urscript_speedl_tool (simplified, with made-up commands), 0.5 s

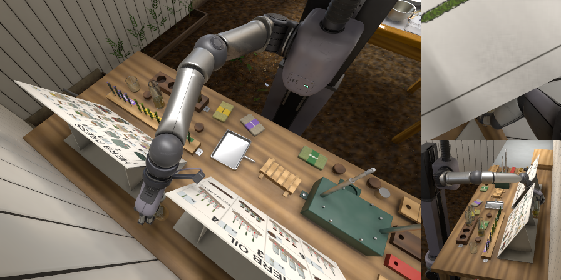R -143 556 104, -12 99 6, -44 0 -90, 33, tips 13 17 104, 20 63 105, 5 63 105, -9 34 54. Base. Camera 652, 0 87 49, 100 0 0

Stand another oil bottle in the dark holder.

speedl(in_tool([-0.003, -0.031, -0.057, 0.00, 0.00, 0.00]), a=5)
rq_move(200)
set_thumb([0.001, 0.011, -0.004])
set_index([-0.001, -0.009, -0.002])
set_middle([0.000, -0.010, -0.003])
set_ring([0.000, 0.000, -0.003])
set_base([0.000, 0.000, 0.000])
